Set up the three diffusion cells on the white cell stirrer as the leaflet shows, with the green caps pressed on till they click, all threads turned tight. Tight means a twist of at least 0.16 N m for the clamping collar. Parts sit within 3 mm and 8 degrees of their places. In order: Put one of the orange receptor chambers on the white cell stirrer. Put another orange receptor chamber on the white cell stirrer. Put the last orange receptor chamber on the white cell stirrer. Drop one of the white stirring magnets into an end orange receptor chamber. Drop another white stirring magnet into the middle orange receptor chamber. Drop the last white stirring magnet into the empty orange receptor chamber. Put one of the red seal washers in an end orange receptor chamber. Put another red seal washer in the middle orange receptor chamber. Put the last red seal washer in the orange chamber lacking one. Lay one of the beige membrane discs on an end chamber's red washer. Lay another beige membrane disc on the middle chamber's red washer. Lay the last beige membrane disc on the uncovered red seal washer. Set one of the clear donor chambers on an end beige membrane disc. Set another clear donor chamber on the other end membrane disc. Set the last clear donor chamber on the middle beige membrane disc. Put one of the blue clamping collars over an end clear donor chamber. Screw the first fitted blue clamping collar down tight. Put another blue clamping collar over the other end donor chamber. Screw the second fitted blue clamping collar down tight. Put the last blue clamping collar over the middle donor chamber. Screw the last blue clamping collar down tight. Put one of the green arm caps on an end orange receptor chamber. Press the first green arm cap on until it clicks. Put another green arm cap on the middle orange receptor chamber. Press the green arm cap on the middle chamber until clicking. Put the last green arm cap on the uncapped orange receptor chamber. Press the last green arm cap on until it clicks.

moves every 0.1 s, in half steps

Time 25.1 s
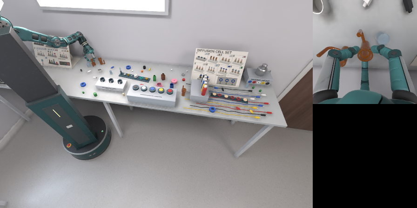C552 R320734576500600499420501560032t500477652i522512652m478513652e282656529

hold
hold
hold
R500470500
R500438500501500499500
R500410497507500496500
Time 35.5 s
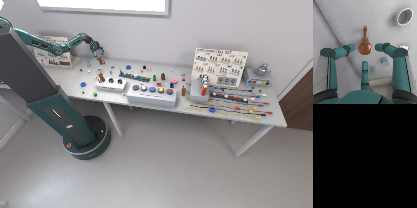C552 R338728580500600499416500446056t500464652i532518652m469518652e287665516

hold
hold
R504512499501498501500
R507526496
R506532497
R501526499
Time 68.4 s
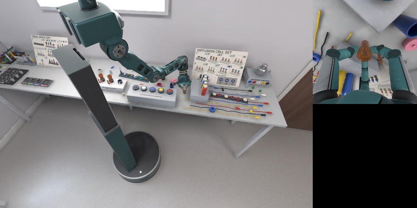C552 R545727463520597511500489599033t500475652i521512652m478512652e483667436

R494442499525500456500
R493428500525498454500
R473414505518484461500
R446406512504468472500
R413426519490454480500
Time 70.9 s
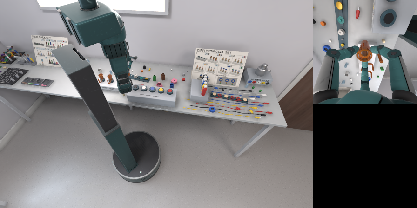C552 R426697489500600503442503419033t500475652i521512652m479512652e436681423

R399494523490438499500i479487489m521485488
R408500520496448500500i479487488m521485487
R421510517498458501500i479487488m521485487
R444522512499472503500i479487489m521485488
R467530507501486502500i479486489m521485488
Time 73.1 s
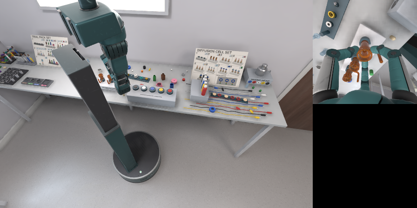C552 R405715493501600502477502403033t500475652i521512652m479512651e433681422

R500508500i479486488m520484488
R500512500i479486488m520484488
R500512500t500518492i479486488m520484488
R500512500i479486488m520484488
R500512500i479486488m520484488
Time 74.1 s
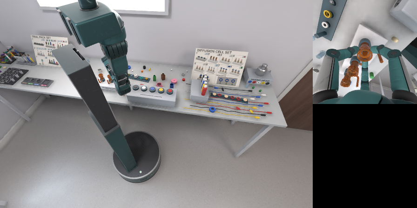C552 R405721493501600502477502403033t500475651i521512652m479512651e434681421

R500512500i479486488m520484488
R500508500i479486488m520484488
R500500500i479486488m520484488
Ri479486488m520484488
Ri479486488m520484488
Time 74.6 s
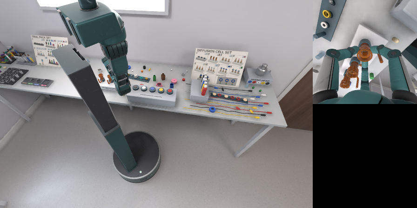C552 R405722493501600502477502403032t500475651i521512652m479512651e434681420

Ri479486488m520484488
Ri479486488m520484488
Ri479486488m520484488
Rt500516493i481487489m519486489
Rt500507497i491494496m509493496
Rt500499500i500500501m500500501
Ri501500500m499500500
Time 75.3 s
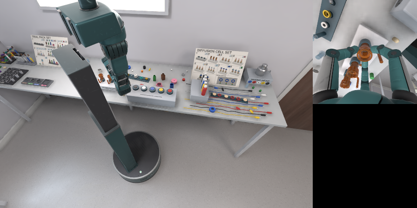C552 R405722493501600502477502403035t500474651i522513652m478513652e434681420

Rt500499500i501501500m499501500
Rt500499499i501501499m499501499
Rt500497500i503502500m497502500
Rt500494500i506503500m495503500
Rt500495501
Rt500498501
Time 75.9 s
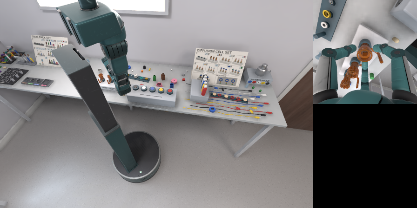C552 R405722493501600502477502403048t500467652i528516652m472516652e434681420

hold
hold
R509476499
R520452497500502500500t500499500
R546448497
R568462495498502501500
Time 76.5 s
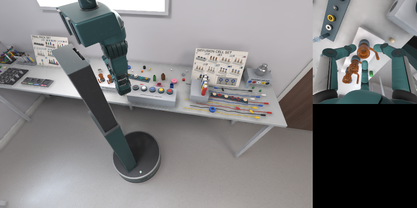C552 R409715493501600502477502403050t500467652i529517652m472516652e435682421

R581482494497504502500
R581498494
R566514496
R546522497499502498500
R522518498
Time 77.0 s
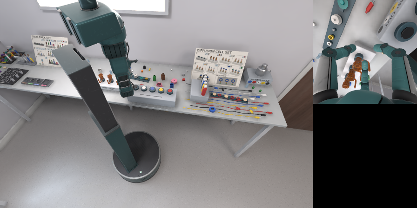C552 R427715492500600500474500403050t500466652i529517652m472516652e440683416

hold
hold
hold
B504500501
B514500503
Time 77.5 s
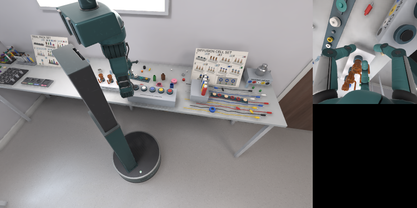C552 R428716491500600500474500403050t500466652i529517652m472516652e441683415

R501500502 B529500507
B543500511
B554501514
B560501516
B561501515
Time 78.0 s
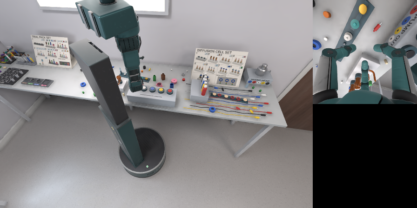C552 R442716506500600500478500403050t500466652i529517652m472516652e457683431

B558501513
B550501512
B538501509
B524500505
B510500503
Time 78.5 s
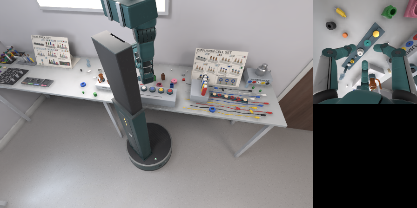C552 R455716523500600500482500402050t500466652i529517652m472516652e473683447

B503500509
B504500524
B509501540
R502502504 B514501554
R503504507498498501500 B517501564
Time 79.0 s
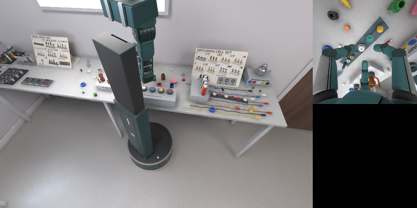C552 R447716523500600501492501400050t500466652i529517652m472516652e473683451

R502502506 B518501571
B519501576
B519502576
B518501573
B516501566
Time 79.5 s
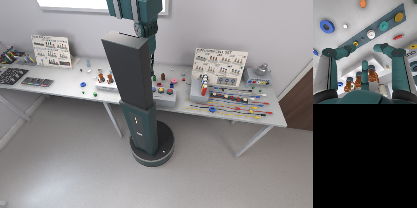C552 R427716523500600500519500402050t500466652i529517652m472516652e471683460

B514501556
B512501545
B508501530
R500500498 B503500514
hold
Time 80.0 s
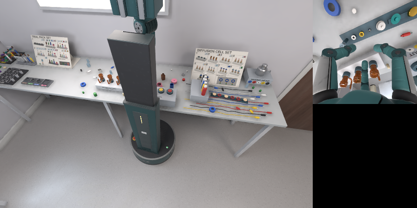C552 R417716522500600500533500406050t500466652i529517652m472516652e469683465

R502498498
hold
hold
hold
hold
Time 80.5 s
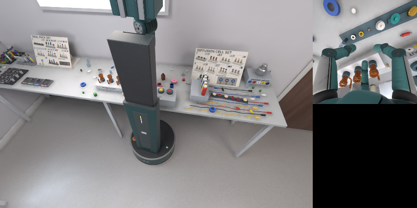C552 R417716522500600500533500405050t500466652i529517652m472516652e469683465

hold
hold
R528500507500508500500t500504500i496498500m503498500
R558502514500516500500t500505500m508496500
R583502520500524500500t500505500i496498500m503498500
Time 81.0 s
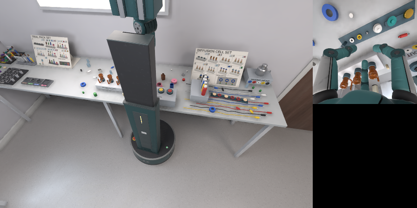C552 R422716523500600500527500404044t500470652i526515652m474515652e471683464

R597502525500530500500t500505500i496498500m503498500
R607502527500534500500t500505500i496498500m503498500
R609502527500536498500t500501500i499499500m501500500
R609502527500538498500t500505498i494496498m506496498
R609502527500540498500t500501500i498499500m501499500
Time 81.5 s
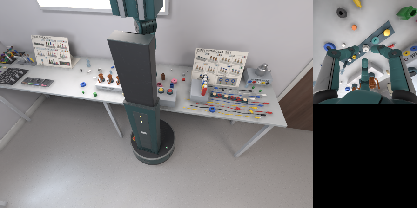C552 R449716529500600499498499400033t500476652i522512652m479512652e477683458

R611504527502540498500t500504499i495497499m504498499
R611502527502540498500t500508497i490494496m510494496
R611502529500540498500t500499501i501501501m499501501
R611502529500540498500
R611502529500538498500
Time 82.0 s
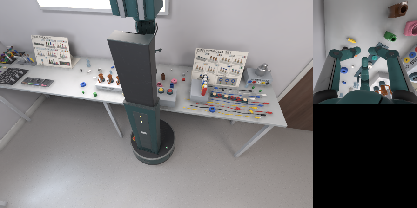C552 R478717536499600500462499407026t500478652i518510652m482510651e477683459

R611502529502536498500
R613502531502534498500
R613502531500532498500
R613504531500530498500
R611508529500528498500
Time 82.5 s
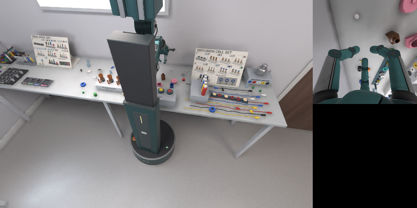C552 R507718543499600500437499423030t500477653i520512653m480512652e480682470

R601530527500522498500
R583552522500518498500
R552570513
R524574507502504498500
R506566502
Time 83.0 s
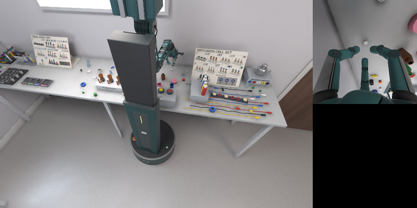C552 R525731548499600500427499432030t500477653i520512653m480512652e485681476

R500548500
R498528502500500498500
hold
hold
hold
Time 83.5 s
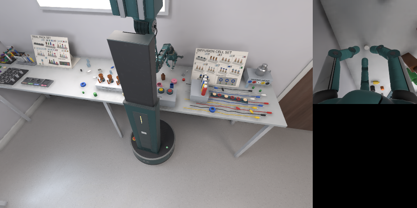C552 R525738548500600500427500432030t500477653i520512653m480512652e485681476

R500518494
R500534490
R498542492
R500534498
R500520500
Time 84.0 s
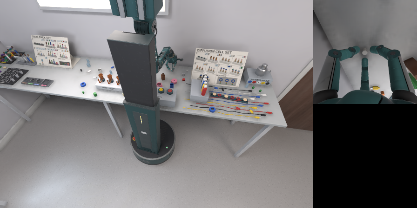C552 R525745547500600500427500432030t500477653i520512653m480512652e485681475

hold
hold
R500500500
Rt500503500i497499500m502499500
Rt500505500i496497500m504498500
Rt500505500i495497500
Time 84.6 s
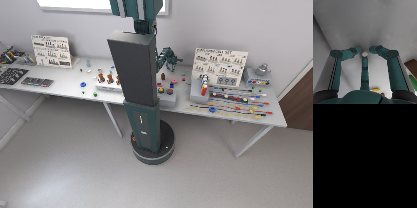C552 R525746547500600500427500432024t500480653i518510653m482510652e485681475

Rt500505500i495497500m504498500
Rt500505500i495497500m504498500
Rt500505500i495497500m504498500
Rt500505500i495497500m504498500
Rt500505500i495497500m504498500
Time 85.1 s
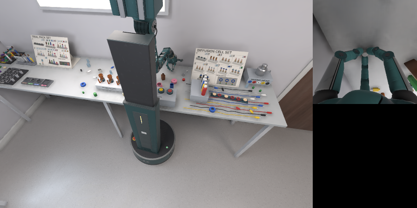C552 R525746547500600500427500432012t500487653i512507654m486508653e485681475

Rt500503498i496498497m503498498
Rt500505497i492495495m507496496
Rt500509495i488493492m511494493
hold
hold
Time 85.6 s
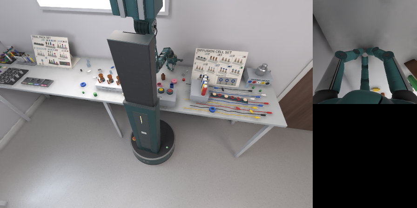C552 R525746547500600500427500432010t500488652i511506652m487507652e485681475

hold
R500472500i489494494
R500442500
R500416500
R496406498
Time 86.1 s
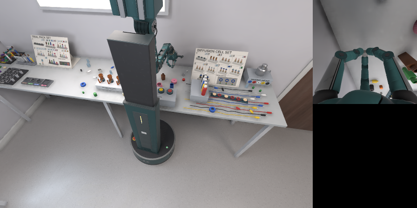C552 R525734547500600500427501432010t500488652i511506652m487507652e484681474

R480400491500502500500
R458406483
R431430470498498502500
R411456462498494502500
R401474455498490500500
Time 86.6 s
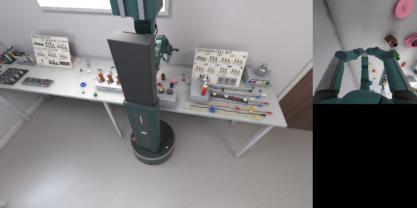C552 R509715540500600501428501431010t500488652i511506652m487507652e481682470

R397482453498486500500
R397486453500482502500
R397486455500480502500
R397486455498478502500
R397486455498474502500
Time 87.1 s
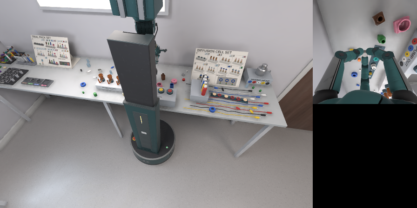C552 R483711528501600500441501419010t500488652i511506652m487507652e477683457

R397486453498470502500
R395486453498468502500
R395486455500466502500
R397486455500464502500
R397486455498462502500
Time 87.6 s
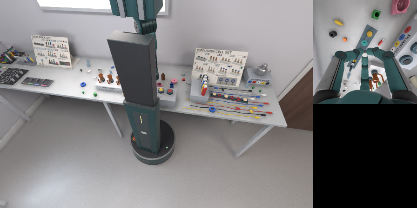C552 R457706517500600501467501406010t500488652i511506652m487507652e481683452

R395486455498462502500
R395484455498460500500
R395484455500462500500
R395486455500464502500
R393486455498468502500
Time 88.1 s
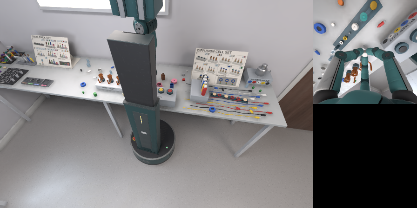C552 R430702505500600501500501400010t500488652i511506652m487507652e477683458

R397486455498470502500
R399488457498474502500
R411496462498478502500
R427506468500482500500
R451520479500488500500
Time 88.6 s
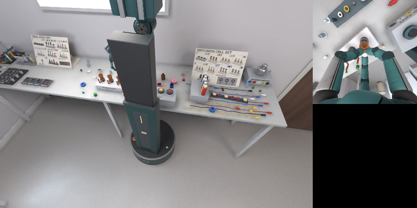C552 R408702495501600501520500402010t500488652i511506652m487507652e463682462

R472528487500492502500
R488520494498496502500
hold
hold
hold
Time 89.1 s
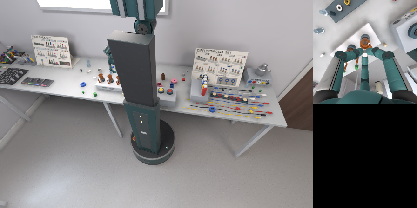C552 R405705494500600500522500402010t500488652i511506652m487507652e463682462

R500520500
R502540498
R504548498
R502542500
R500532500
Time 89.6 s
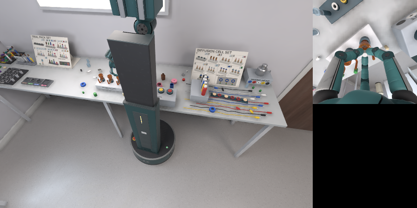C552 R406714494500600500522500402010t500488652i511506652m487507652e467683461

R500524500
hold
R500504500
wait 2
Rt500504498i494497497m505497498
Rt500501500i499500500m501500500
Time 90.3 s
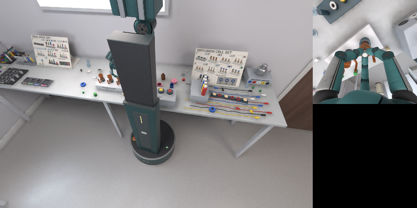C552 R406716494500600500522500402010t500487652i511506652m487507652e469683460

Rt500499500i501500500m499500500
Rt500498500i501501500m499501500
Rt500498499i502501499m498501499
Rt500497499i502501499m498501499
Rt500497500i503502500m497502500
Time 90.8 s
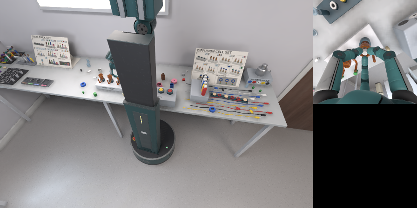C552 R406716494500600500522500402016t500484652i513508652m485509652e469683460

Rt500496500i503502500m498501500
Rm500500501
hold
hold
hold
R518482504502506500500t500497500i503502500m497502500
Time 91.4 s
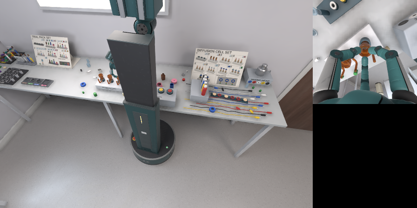C552 R406716494500600500522500402022t500480652i516509652m484509653e469683460

R540466511502514500500
R569470520502530500500
R591484526502544500500
R607498531506556502500
R609504531508564504500
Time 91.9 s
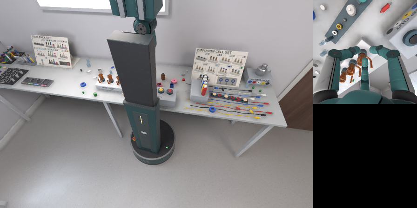C552 R424711499499600502492502400028t500477652i519511652m481511653e478683458

R605506529512566506500
R599506527514566508500
R593506527516564508500
R589506524518564508500
R587504524518564508500
